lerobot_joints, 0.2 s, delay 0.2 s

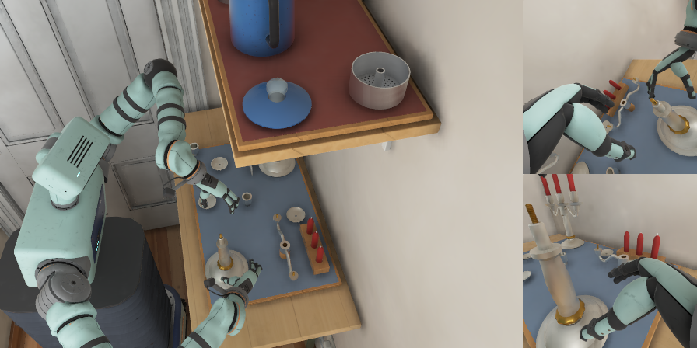R joints 64 75 -51 108 131 -44 30, 509 -128 95, -33 67 -66, 89 46 2, 79, tips 13 -5 104, 20 86 105, 6 87 105. L joints 138 50 -88 109 116 -86 104, 469 -16 254, 0 0 -100, -97 23 0, 62, tips 12 -2 105, 20 -77 106, 6 -77 105. Torso joints 166. Base. Camera 571 -737 1273, 1 63 -78, 100 -5 -3
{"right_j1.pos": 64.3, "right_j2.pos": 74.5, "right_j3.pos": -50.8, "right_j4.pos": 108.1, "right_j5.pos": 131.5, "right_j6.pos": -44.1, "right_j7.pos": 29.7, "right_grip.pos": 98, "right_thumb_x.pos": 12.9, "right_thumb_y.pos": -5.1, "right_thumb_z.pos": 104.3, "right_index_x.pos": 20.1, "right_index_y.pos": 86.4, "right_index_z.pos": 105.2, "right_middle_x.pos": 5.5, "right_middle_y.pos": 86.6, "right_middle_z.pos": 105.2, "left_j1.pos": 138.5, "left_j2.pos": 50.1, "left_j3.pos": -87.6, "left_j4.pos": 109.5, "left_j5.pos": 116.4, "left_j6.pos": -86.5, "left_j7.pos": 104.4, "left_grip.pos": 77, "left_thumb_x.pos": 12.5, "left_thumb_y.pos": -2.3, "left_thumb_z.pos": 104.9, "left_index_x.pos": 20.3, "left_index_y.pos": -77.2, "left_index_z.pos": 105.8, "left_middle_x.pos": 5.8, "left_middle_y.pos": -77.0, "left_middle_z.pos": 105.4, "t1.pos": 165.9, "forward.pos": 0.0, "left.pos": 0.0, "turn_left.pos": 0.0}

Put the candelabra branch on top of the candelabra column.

{"right_j1.pos": 84.1, "right_j2.pos": 69.1, "right_j3.pos": -63.5, "right_j4.pos": 104.3, "right_j5.pos": 109.8, "right_j6.pos": -50.8, "right_j7.pos": 55.0, "right_grip.pos": 62, "right_thumb_x.pos": 12.8, "right_thumb_y.pos": 9.9, "right_thumb_z.pos": 104.7, "right_index_x.pos": 20.0, "right_index_y.pos": 72.5, "right_index_z.pos": 105.5, "right_middle_x.pos": 5.5, "right_middle_y.pos": 72.7, "right_middle_z.pos": 105.1, "left_j1.pos": 134.9, "left_j2.pos": 67.6, "left_j3.pos": -86.7, "left_j4.pos": 120.2, "left_j5.pos": 116.3, "left_j6.pos": -86.2, "left_j7.pos": 96.9, "left_grip.pos": 86, "left_thumb_x.pos": 12.7, "left_thumb_y.pos": 1.6, "left_thumb_z.pos": 104.3, "left_index_x.pos": 20.3, "left_index_y.pos": -80.6, "left_index_z.pos": 105.6, "left_middle_x.pos": 5.8, "left_middle_y.pos": -80.9, "left_middle_z.pos": 105.4, "t1.pos": 166.0, "forward.pos": 0.0, "left.pos": -0.2, "turn_left.pos": 0.0}
